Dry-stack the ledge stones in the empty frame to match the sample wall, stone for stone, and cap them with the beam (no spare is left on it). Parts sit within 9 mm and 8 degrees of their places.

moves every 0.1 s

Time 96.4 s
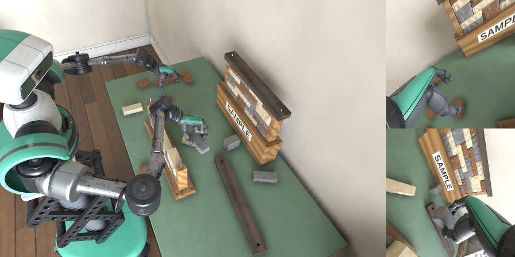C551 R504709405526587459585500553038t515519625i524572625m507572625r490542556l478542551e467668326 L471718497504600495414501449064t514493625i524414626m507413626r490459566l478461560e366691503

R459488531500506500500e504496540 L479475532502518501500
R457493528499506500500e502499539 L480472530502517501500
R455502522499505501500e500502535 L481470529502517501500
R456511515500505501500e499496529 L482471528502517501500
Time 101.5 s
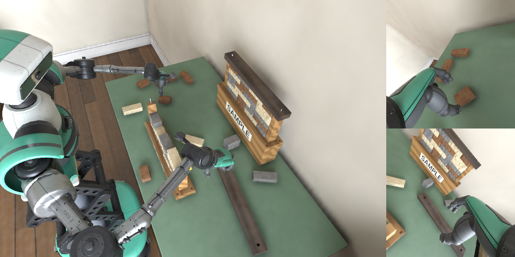C551 R524700361501600497578501563065t515507625i524586626m506586625r490540566l479539559e447657285 L463737507501600500484500401064t514493625i524414626m507413626r490459566l478461560e373696498

R511498488 L500512501500495500500
R503499496501499500500
hold
L499499500
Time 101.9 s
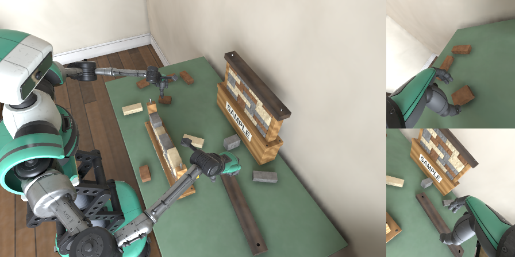C551 R526699358500600500576500565065t515507625i524586626m506586625r490540566l479539559e447657285 L463740508501600500488500401064t514493625i524414626m507413626r490459566l478461560e374697497

hold
hold
R500501500
hold
hold
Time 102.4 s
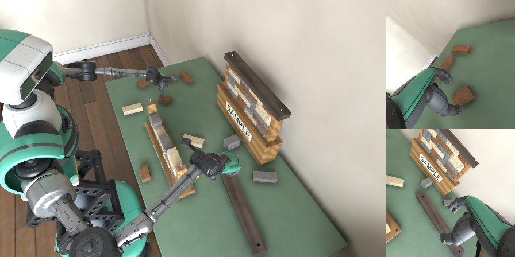C551 R526700358500600500576500564065t515507625i524586626m506586625r490540566l479539559e447658285 L463740508501600500488500401064t514493625i524414626m507413626r490459566l478461560e374697497

R499500500
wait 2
L500509499500499500500t501496500i500504500m500505500e501500500
L500518499
L500524499500499500500t500496500i500505500m500505500
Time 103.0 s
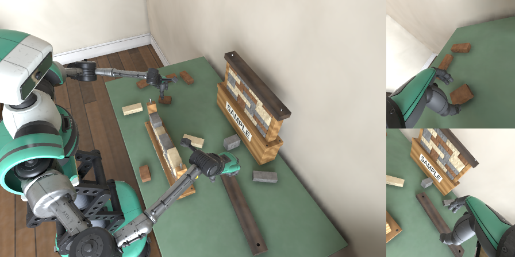C551 R526700358500600500576500564065t515507625i524586626m506586625r490540566l479539559e447658285 L463744507501600500489500401058t515490625i524417626m507417626r490459566l478461560e374698497

L500525500t500496500i500505500m500506500
L500522500t500496500i500505500m500506500
L500516500t500496500i500505500m500506500
L499509500t500496500i500506500m500506500
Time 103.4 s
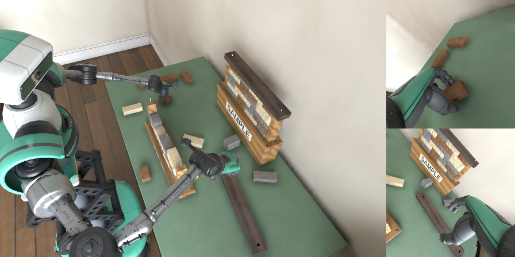C551 R526700358500600500576500564065t515507625i524586626m506586625r490540566l479539559e447658285 L463753507501600500489500401047t515486625i524423626m506424626r490459566l478461560e374701495

L500503500t500496500i500506500m500506500
L500501500t500496500i500506500m500501499
Lt500499500i500501500m500502499
Lt501485497i499506498m500508497r500500499l501500499
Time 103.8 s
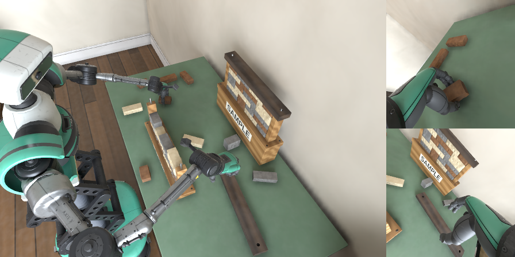C551 R526700358500600500576500564065t515507625i524586626m506586625r490540566l479539559e447658285 L463754507501600500489500401042t515484625i524428626m506427625r490459566l478461560e374701494

Lt502470492i498513496m499515495r500500497l501500497
Lt504461487i498519494m499519493
Lr500500497l501499497
L500493499i498520495m499520493r500500497l501499497
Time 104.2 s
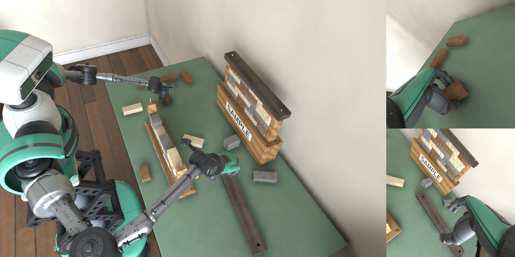C551 R526700358500600500576500564065t515507625i524586626m506586625r490540566l479539559e447658285 L463754507501600500489500401037t515481624i524428625m506428625r490460563l479461556e374701494

L501483497500501500500
L505472490500505500500r500500497l500500498
L509464480500511500500
L513463471500515500500t503462487r500499497l500500498e508490503
